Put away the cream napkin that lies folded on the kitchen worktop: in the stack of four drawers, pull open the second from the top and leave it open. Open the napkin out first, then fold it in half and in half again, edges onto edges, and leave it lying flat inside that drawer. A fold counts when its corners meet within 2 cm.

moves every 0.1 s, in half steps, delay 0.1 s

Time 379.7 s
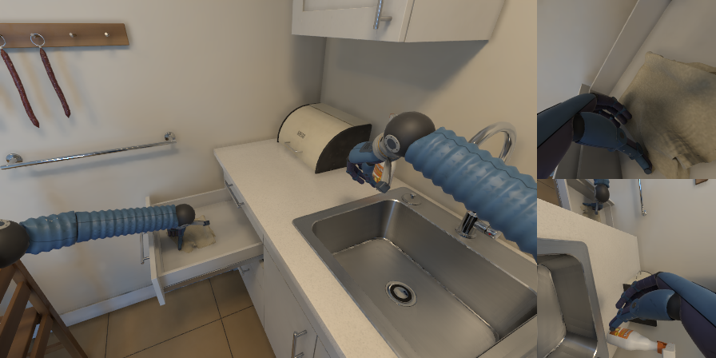C530 R570590404540585535433500574018t515525644i523558642m506558642r489558638e613569260 L403702463478597493547505412075t514504642i523413642m506414642r490413638e340608364

L499506496t503509498i501492500r500496500
Lt503509498
hold
Li500498500
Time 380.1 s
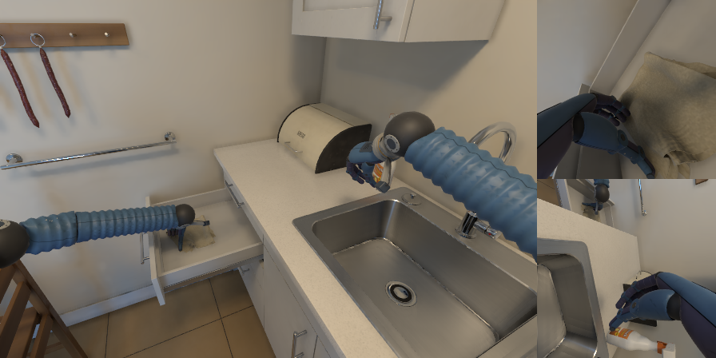C530 R570590404540585535433500574018t515525644i523558642m506558642r489558638e613569260 L402702463478597493547505412090t516511640i523405642m506409642r490408638e340609364

Lt501501500i500499500
Lt501502502i500498500m500497500r500497500
L499504496500500500500t500502503
Lt500502502
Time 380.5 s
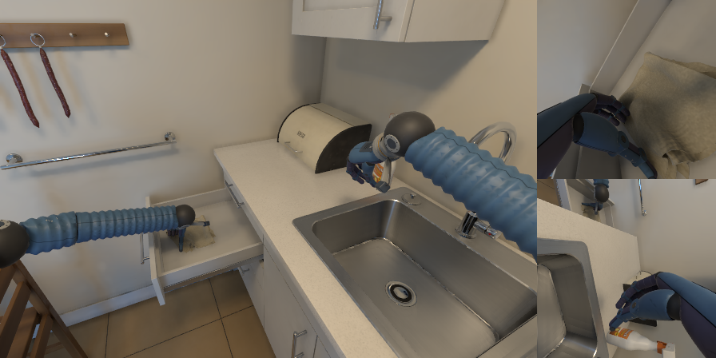C530 R570590404540585535433500574018t515525644i523558642m506558642r489558638e613569260 L403702463478597494547505412093t516514640i523404642m506408642r490407638e340609364

L500508494501500502500t500505495i500498500m500497500r500498500
Lt501502494i500501500r500498500
Lt501498495
Lt501499498i500503501
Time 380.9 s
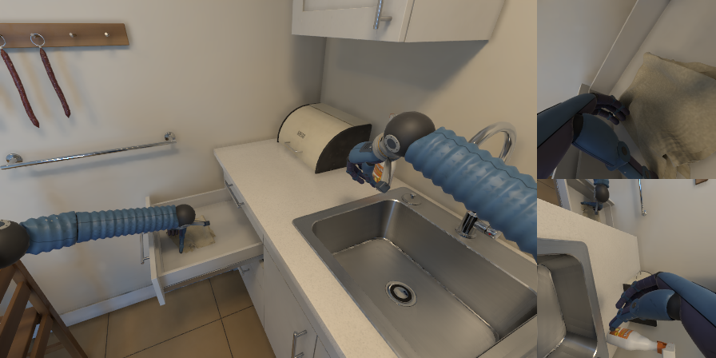C530 R570590404540585535433500574018t515525644i523558642m506558642r489558638e613569260 L403703463478597493547505412101t515519639i523402642m507404642r490404638e341609364

Lt500499500
L499504496500500500500t499501501i500504501
Lt499502501
L497504497t499503501i500505501m499501500
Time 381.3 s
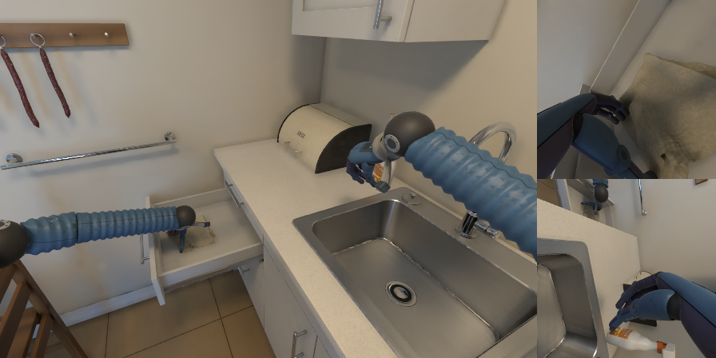C530 R570589404540585535433500574018t515525644i523558642m506558642r489558638e613569260 L403703463477597495547506412101t515519637i523403642m507404642r489403638e340609364

L499500496t499504500
L499494496t499504500
L499488496t500499501
L499482496t501490506m500502500r500502500
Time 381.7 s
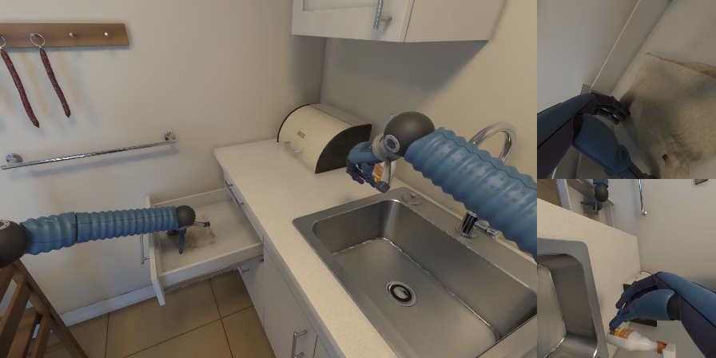C530 R570590404540585535433500574018t515525644i523558642m506558642r489558638e613570260 L403702463477597495546506412104t514524637i523406643m506405642r489403638e340609363

L501472497t501487507i500499500m500501500r500504500
L505466496501500502500t501486505i500501500m500502500r500506500
L512466492504500505500t500495501i500501499m500503500r500502500
L519474487506498506500t500494498i500505499m500506500r500503500e523492511
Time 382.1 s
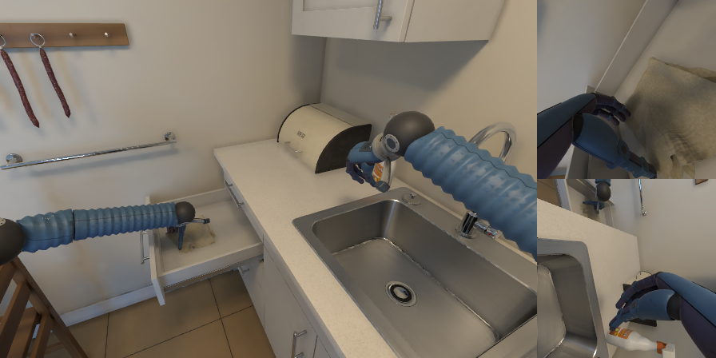C530 R570589404540585535433500574018t515525644i523558642m506558642r489558638e613569260 L403697462476597495546507412088t515509644i523407643m506406642r490408638e339607363

L528484484508496510500t500493498i500507499m500508500r500505500
L534490482512496515500t500492499i500510500m500505500
L537494479512496517500t500493498i500505500m500505500r500505500
L533496480512496515500t500496499i501500500m500501500r500505500
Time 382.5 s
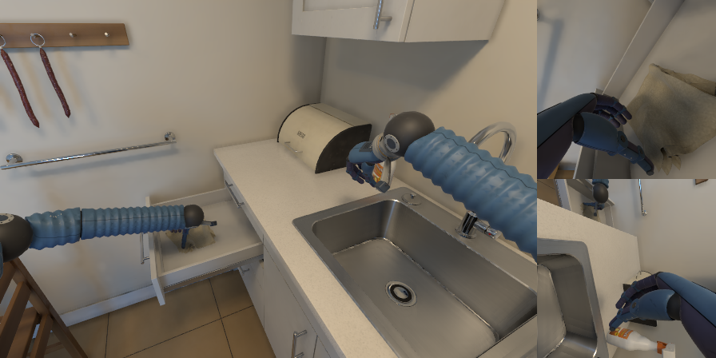C530 R570590404540585535433500574018t515525644i523558642m506558642r489558638e613570260 L409694459468595501548517414073t515504643i523416642m506414642r490413638e343605365

L531500485510496511500i500504500m500505500
L526504491507498508500t500499500i500502500m500501500r500501500
L522508501504500505500i500501500r500501500
L515510506t500494501i500501500m500501500e537508509
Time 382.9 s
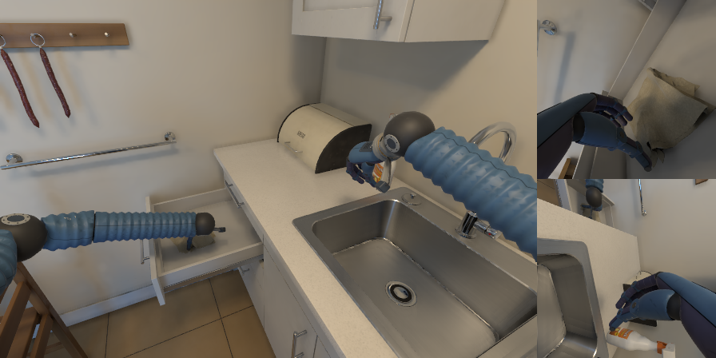C530 R570589404540585535433500574018t515525644i523558642m506558642r489558638e613570260 L415695457461592506548526416068t515501643i523419642m505417642r490417638e350607367

L506506504t500498500i500501500e525506506
Lt500497501i500503500
L499498498t500501500i500499500
Lt500501500i500499500
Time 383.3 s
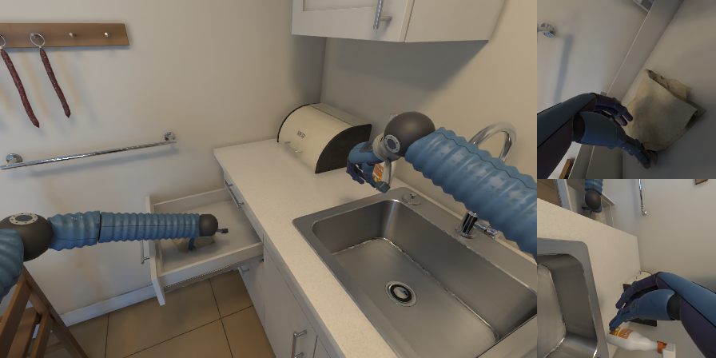C530 R570590404540585535433500574018t515525644i523558642m506558642r489558638e613569260 L416697458460592507548526416063t515497643i523420642m505419642r490418638e353607368

hold
L500502500
L498506501
L499508503
L497506503
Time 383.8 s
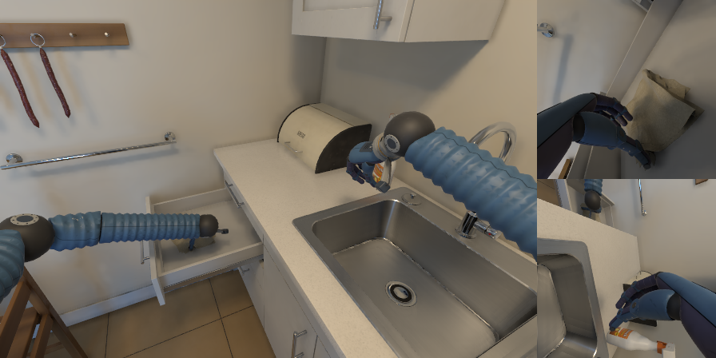C530 R570590404540585535433500574018t515525644i523558642m506558642r489558638e613569260 L416698459461592507548526416064t515498643i523419642m505419642r490418638e354608368

L499502503
hold
hold
hold
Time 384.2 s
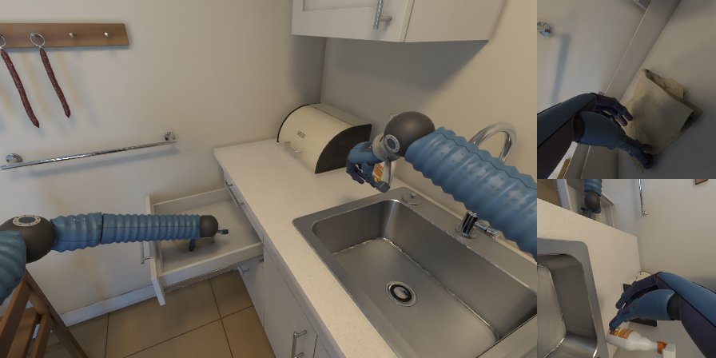C530 R570590404540585535433500574018t515525644i523558642m506558642r489558638e613569260 L416699460461592507548526416064t515498643i523419642m505419642r490418638e354608368

hold
L497500497
L497502497
L497502499
L499502498
L499502498
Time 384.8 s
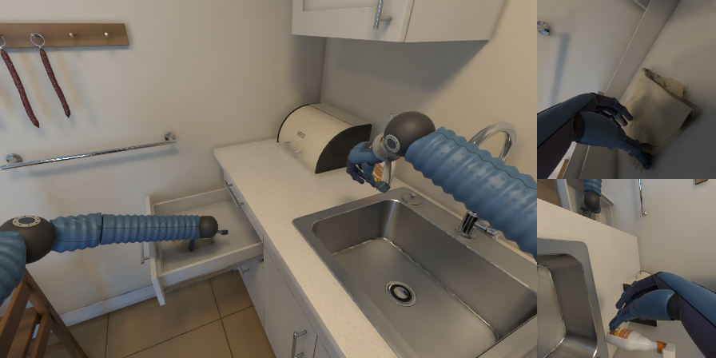C530 R570589404540585535433500574018t515525644i523558642m506558642r489558638e613569260 L416700459461592506548526416064t514498643i523419642m505419642r490418638e354609368

hold
Lt501501500
L497502497
L492500496
L490500495
L490500495
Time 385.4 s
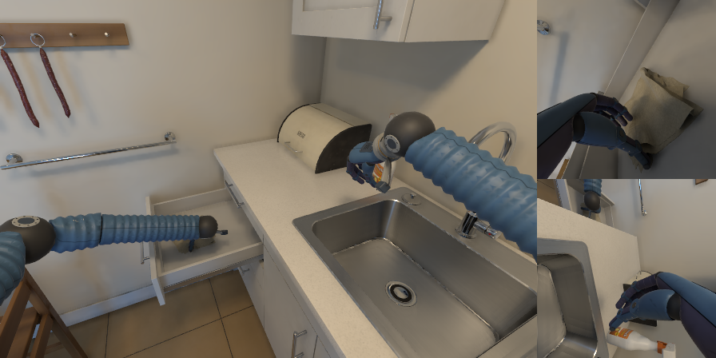C530 R570590404540585535433500574018t515525644i523558642m506558642r489558638e613570260 L415700459461592506548526416065t514498643i523419642m505419642r490418638e354609368

L490500495t502501500
L490502495
L490502495
L489500493
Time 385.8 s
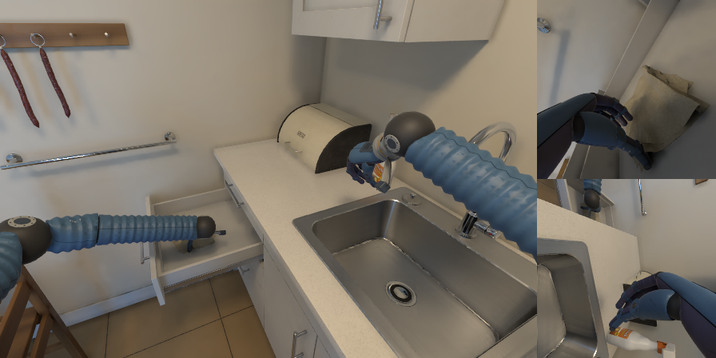C530 R570590404540585535433500574018t515525644i523558642m506558642r489558638e613569260 L413700459461592506548526416065t515499643i523419642m505419642r490418638e352609367

L487500494
L488502496
L490502495
L490500495t500499500
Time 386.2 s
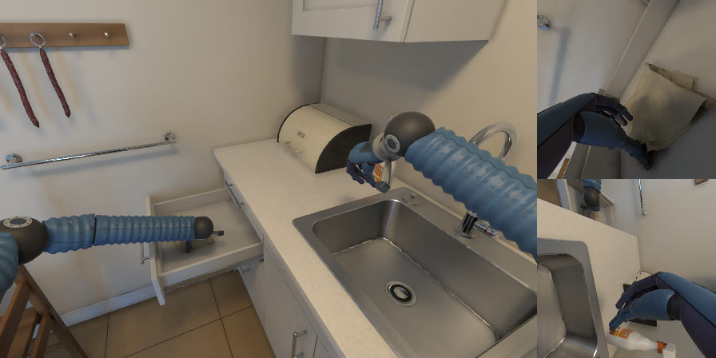C530 R570590404540585535433500574018t515525644i523558642m506558642r489558638e613570260 L412700458461592506548526416066t515500643i523419642m505419642r490418638e350609367

L490500495
hold
hold
hold
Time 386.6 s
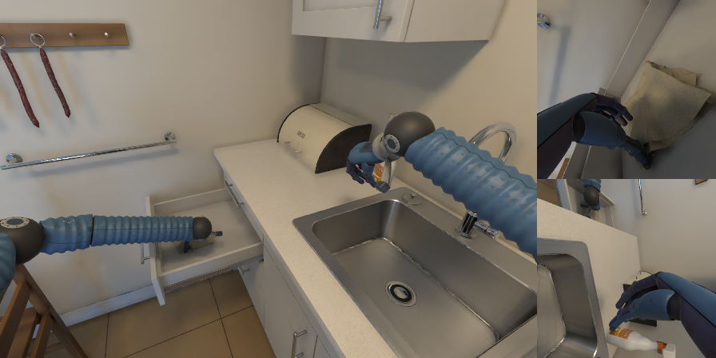C530 R570590404540585535433500574018t515525644i523558642m506558642r489558638e613570260 L410700457461592506548526416065t515498643i523419642m505419642r490418638e348609366

L497500499
L495500498
L490502497
L490502497
L490500497
L490500497
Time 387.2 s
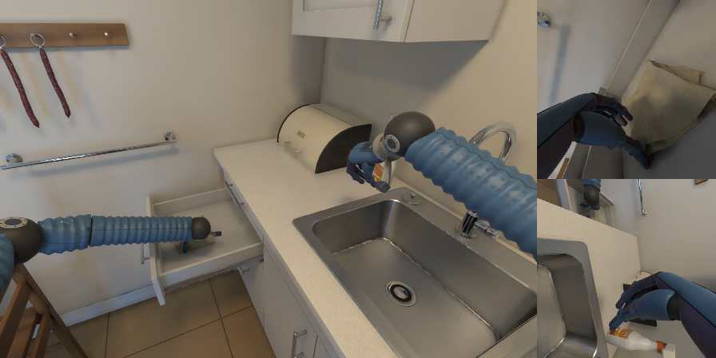C530 R570589404540585535433500574018t515525644i523558642m506558642r489558638e613569260 L409700457461592506548526416065t515498643i523419642m505419642r490418638e347609366

L490502497
L490502495
L490500495
L490500495
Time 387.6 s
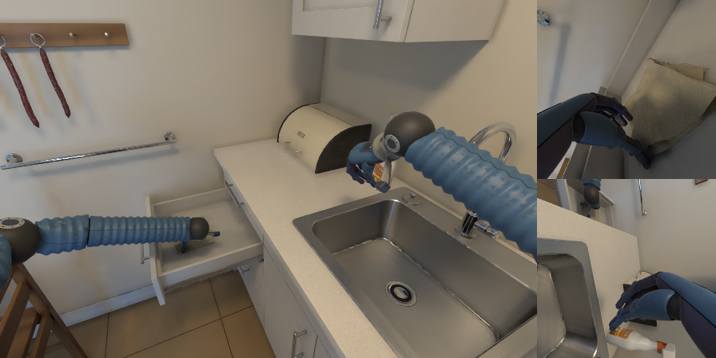C530 R570590404540585535433500574018t515525644i523558642m506558642r489558638e613569260 L408700457461592506548526416064t515498643i523419642m505419642r490418638e346608366

L492500496
Lt500501499
hold
Lt500502499
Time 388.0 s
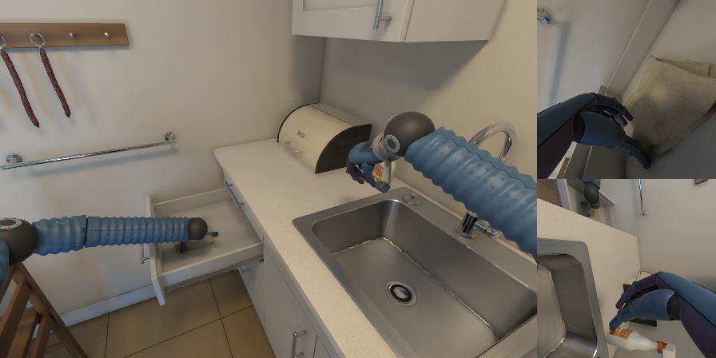C530 R570590404540585535433500574018t515525644i523558642m506558642r489558638e613570260 L406700457461592506548526416063t515497643i523419642m505419642r490418638e345608365

L497500499
L497498499t501503499
L499492496
L501484496t501503499
L501478496
L501472496t499501500
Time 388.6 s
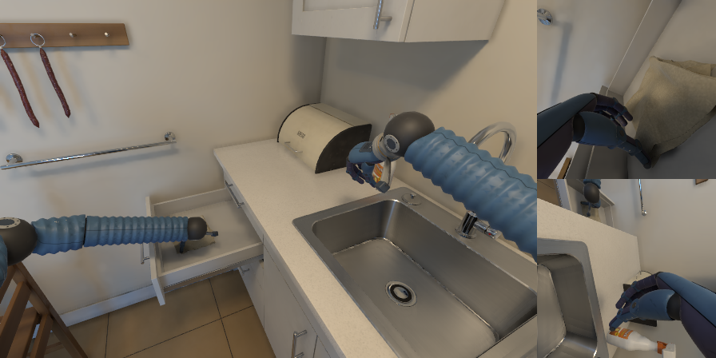C530 R570590404540585535433500574018t515525644i523558642m506558642r489558638e613570260 L406698456461592506548526416065t516498643i523419642m505419642r490418638e344608365

L502466493
L501464497499502498500t499496501i500503500m501504500r500504500
L498468505497508497500t500498501i500501500m501501500r500505500
L491476518493518492500t500494501i500503499m500502499e481484494
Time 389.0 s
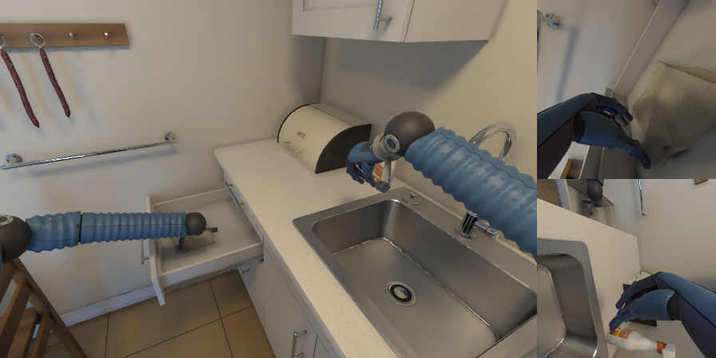C530 R570589404540585535433500574018t515525644i523558642m506558642r489558638e613569260 L407692456462592507547526415062t515497643i523420642m506421642r490420638e342606365

L486486528490526489500t500499500i500502500m500502500
L484492533487530487500t500500499i500501500m500501500
L483498536487530486500t500497500i500503500m500503500
L485496537488530485500t500500499i500500501m500501500
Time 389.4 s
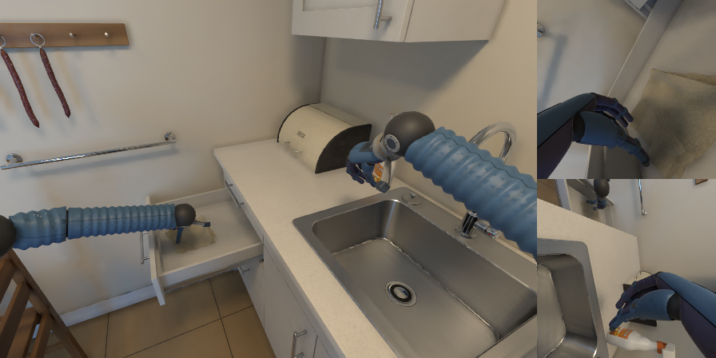C530 R570590404540585535433500574018t515525644i523558642m506558642r489558638e613569260 L404691462470595505531515406058t515495643i523422642m506422642r490422638e336603363

L485496535488530485500t500496501i500503500m500502500
L486496528491524486500t500501500i500500501m500499500
L490496520494518489500
L493496511496512495500i500499500m500499500
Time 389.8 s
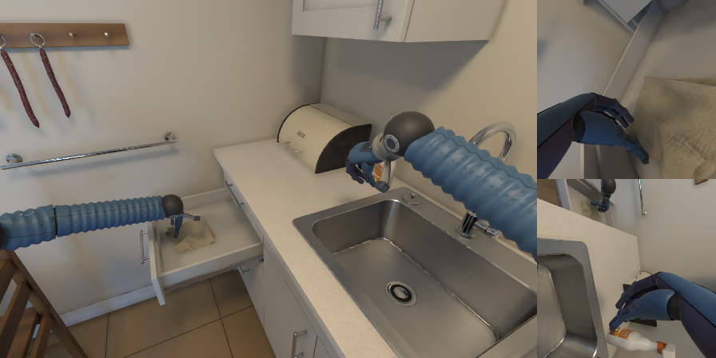C530 R570589404540585535433500574018t515525644i523558642m506558642r489558638e613569260 L402691469480598502514505401054t515493644i523424642m506423642r490422638e331603360

Le508498504
hold
hold
hold
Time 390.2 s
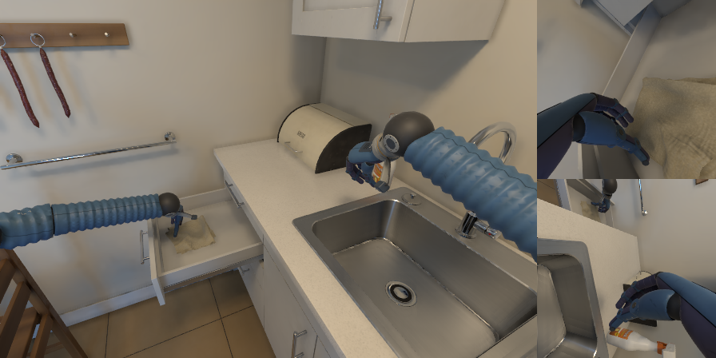C530 R570590404540585535433500574018t515525644i523558642m506558642r489558638e613569260 L401691470482598502510504401056t515494644i523423642m506423642r490422638e330602360

L511494502502496495500t500497500i500504500m500503500r500504500
L523494505505490490500t500495500i500505500m500505500r500505500
L537496509507484485500m500505500r500505500
L546496512510480480500t500497501m500501500
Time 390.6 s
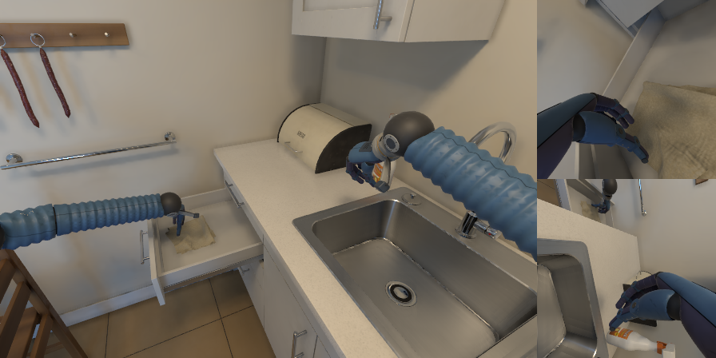C530 R570589404540585535433500574018t515525644i523558642m506558642r489558638e613569260 L405691471486599503515505401048t515490644i523427642m506426642r490426638e331603360

L556494515511478475500t500493501i500505499m500502500
L560492513512478475500t500501500i500501500m500501500
L560492513512478475500t500502499e539518514
L558494514512478475500e541518514
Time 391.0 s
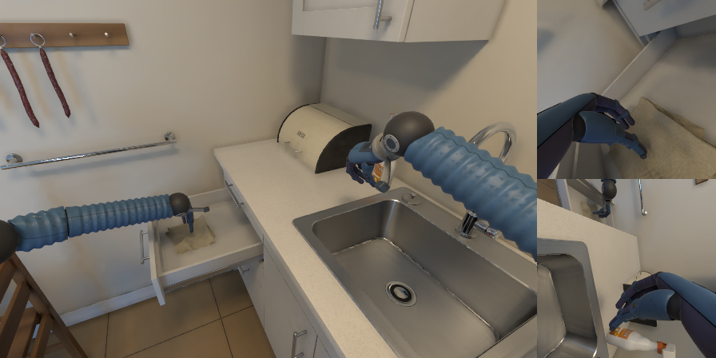C530 R570590404540585535433500574018t515525644i523558642m506558642r489558638e613569260 L417690475503599510532509406042t515486645i523430642m506429642r490428638e336606362

L558492516512478475500i500499500e542522513
L555496513512478475500
L550500510510480480500t500501500
L539502508507484485500
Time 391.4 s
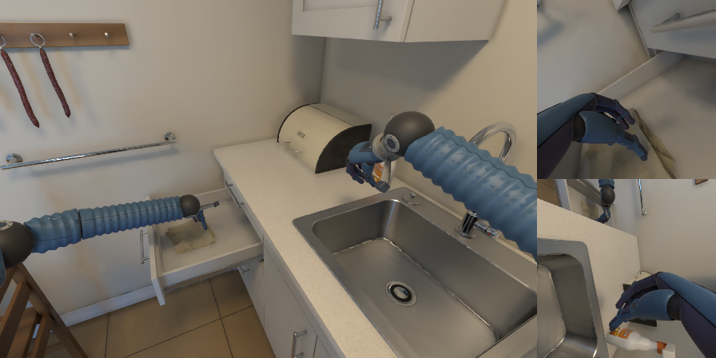C530 R570590404540585535433500574018t515525644i523558642m506558642r489558638e613569260 L430690479518596520548509413044t515488644i523429642m506429642r490428638e342610364

L527508505505490490500
L516518503504496494500
L507520502
L504518501
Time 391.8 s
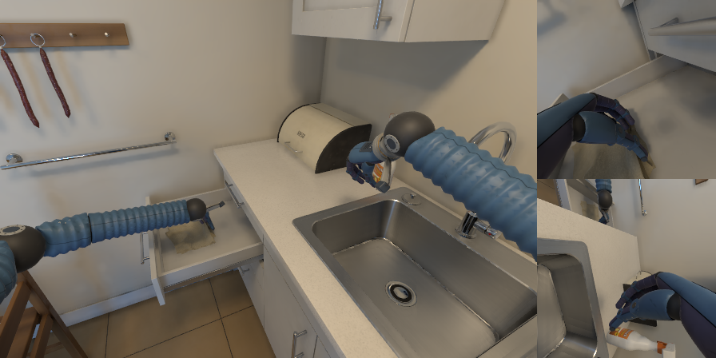C530 R570590404540585535433500574018t515525644i523558642m506558642r489558638e613569260 L435693481523594525554508416045t515489644i523429642m506429642r490428638e347614365

L502510499
hold
hold
hold
L499502496500498500500
